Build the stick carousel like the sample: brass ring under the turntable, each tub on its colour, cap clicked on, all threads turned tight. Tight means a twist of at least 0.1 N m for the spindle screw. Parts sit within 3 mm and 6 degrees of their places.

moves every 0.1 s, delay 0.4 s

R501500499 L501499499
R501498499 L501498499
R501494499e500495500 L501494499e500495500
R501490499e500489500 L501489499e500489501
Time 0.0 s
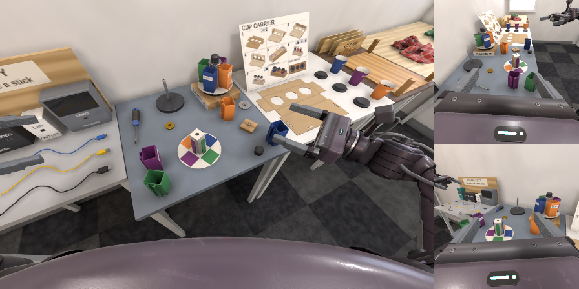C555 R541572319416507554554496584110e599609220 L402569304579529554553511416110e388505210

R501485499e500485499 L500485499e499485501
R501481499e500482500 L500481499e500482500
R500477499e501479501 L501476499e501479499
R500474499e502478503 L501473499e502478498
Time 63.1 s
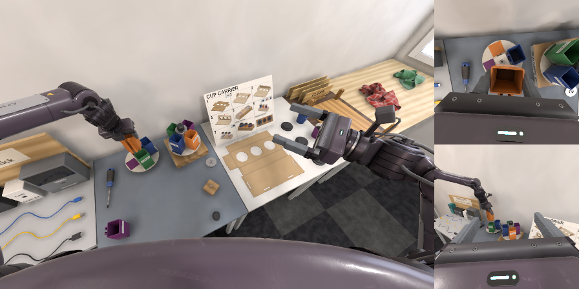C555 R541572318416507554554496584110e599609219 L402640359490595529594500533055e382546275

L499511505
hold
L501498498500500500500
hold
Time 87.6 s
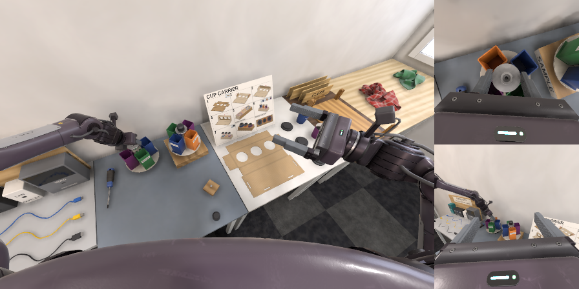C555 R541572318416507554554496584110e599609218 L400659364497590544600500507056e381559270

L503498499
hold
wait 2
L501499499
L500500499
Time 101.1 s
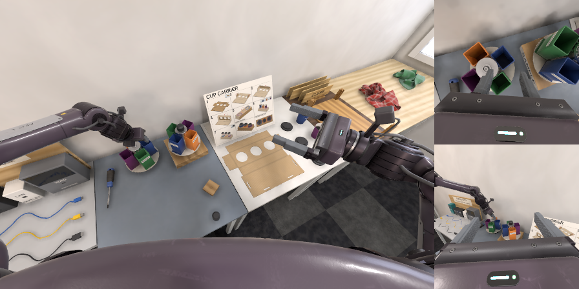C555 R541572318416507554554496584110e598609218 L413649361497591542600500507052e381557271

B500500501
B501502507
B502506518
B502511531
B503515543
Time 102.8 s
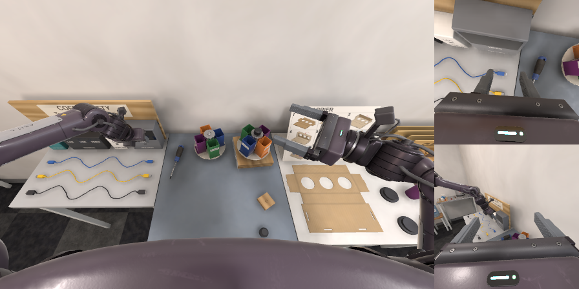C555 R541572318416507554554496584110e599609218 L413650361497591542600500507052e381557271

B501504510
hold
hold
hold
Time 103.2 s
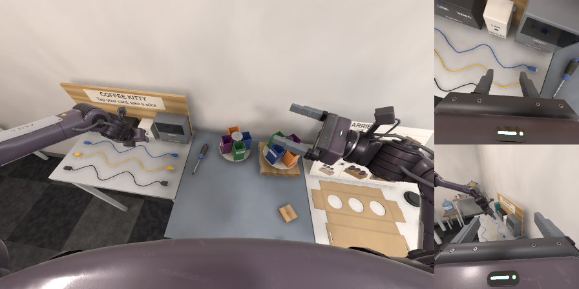C555 R542572318416507554554496584110e599609218 L414650361498591542600499507052e382557271

hold
hold
L512505500500502500500
L527511502500505500500
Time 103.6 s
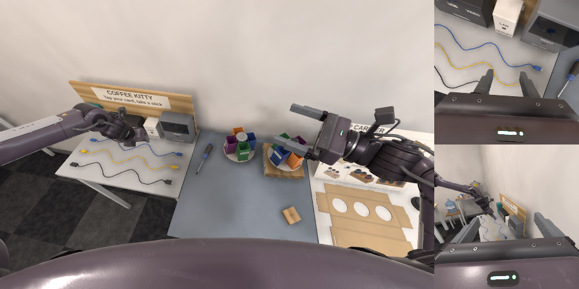C555 R541572318416507554554496584110e598609218 L413650361497591542600500507052e381557271

L541518503500507500500
L550521504500509500500
L555524504500510500500
L555524504501510500500
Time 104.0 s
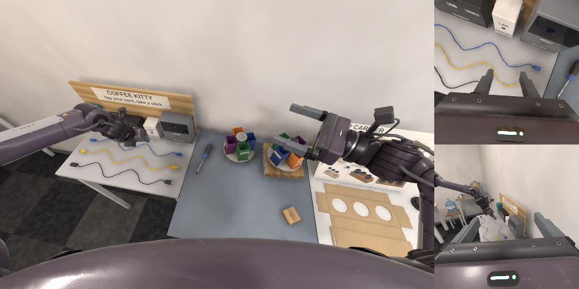C555 R541572318416507554554496584110e599609218 L415651361498591542600500506052e382558272

L554525503501510500500
L555524503500509500500e536514526
L555524503500509500500e539515524
L555524504500510500500
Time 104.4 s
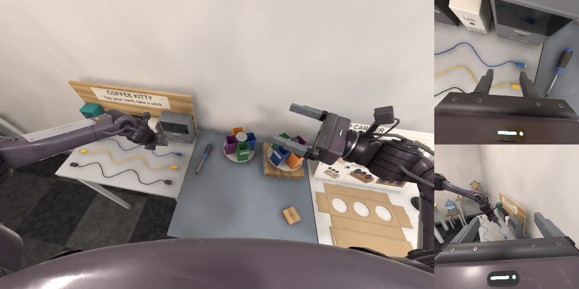C555 R541572318416507554554496584110e598609218 L436660363504591542600499493052e390564282

L553524503500510500500
L548520503501509500500
L536516502501507500500
L524510500500504500500
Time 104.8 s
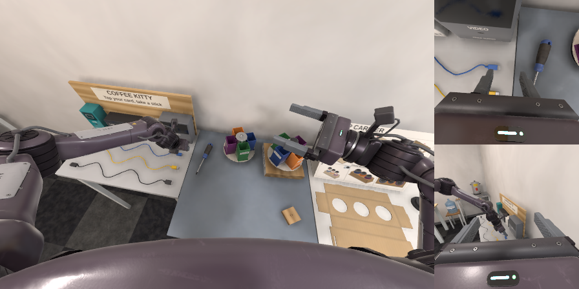C555 R541572318416507554554496584110e598609218 L463673366510591541597500476052e409573294

L511504500500502500500
L502500500
hold
hold
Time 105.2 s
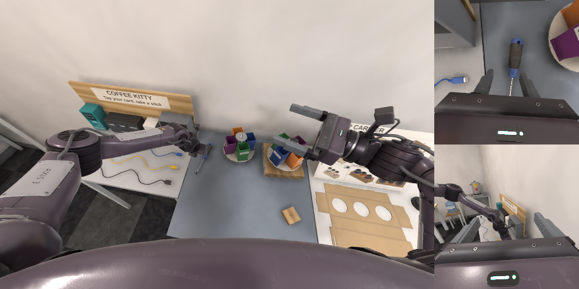C555 R541572318416507554554496584110e598609218 L480681367514591540594500465052e421578297

L499499499
hold
hold
L498499499
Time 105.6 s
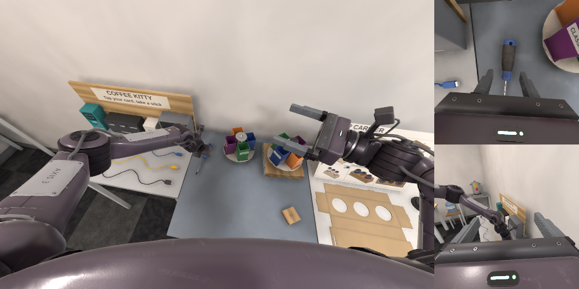C555 R541572318416507554554496584110e598609218 L484682367515591539593501464052e424579298

hold
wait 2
L501508500500500499500
L503517502
L503522503
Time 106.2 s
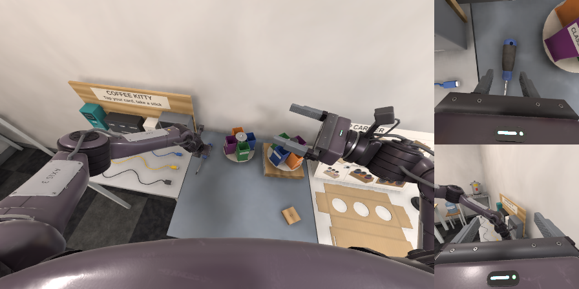C555 R541572318416507554554496584110e598609218 L483682367515591539593500464052e424579298

L502520504501500500490
L501517502
L500511501
L500505499
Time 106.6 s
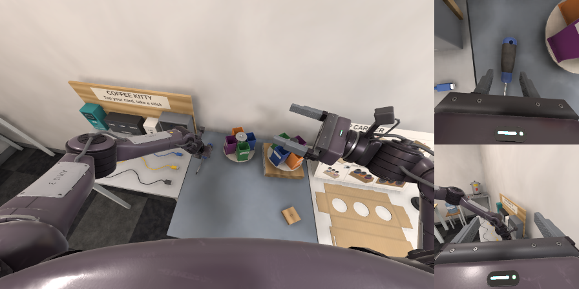C555 R541572318416507554554496584110e598609218 L484687368516591539593500464052e427581298

hold
L499499499
L499499499500500500472
hold
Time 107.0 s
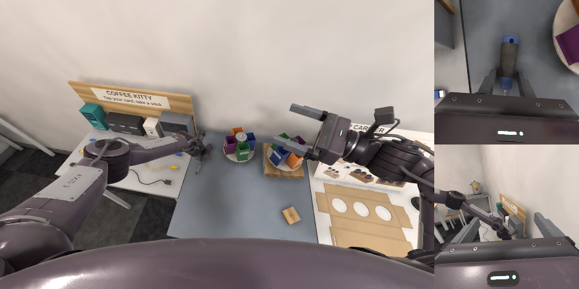C555 R541572318416507554554496584110e598609218 L485694370516590540593500464042e433586297

hold
hold
hold
hold
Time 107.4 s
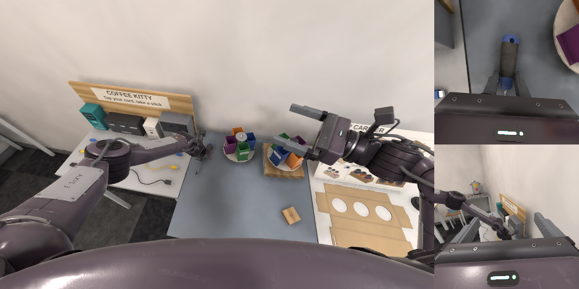C555 R541572318416507554554496584110e598609218 L485694370515590540593500464029e434586297

R494508509498496496494 L499486499
R488517520495491492484 L500473499501502499500
R485523528494488489500 L502466501503505498500
R484526531493487487500 L505465500504507498500
R485527530494487486478e523468562 L506464499506509497500
R486525528495487486500e510472562 L508467498508512495500
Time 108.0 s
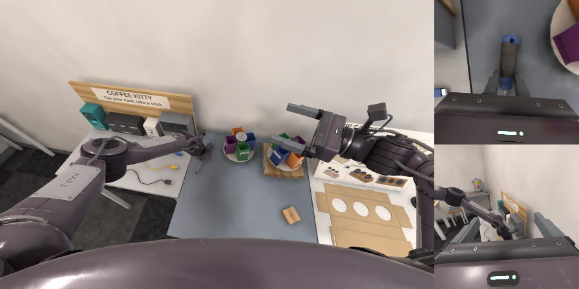C555 R540575321414511550550496586110e600608221 L485690370516590540593500463028e432585298

R487523527496488486500e499476561 L510471498509515494500
R487524527496488486490 L511471498510516493500
R486525529497488486500 L512471498510516492500
R485525530498487486500 L513471498510516491500
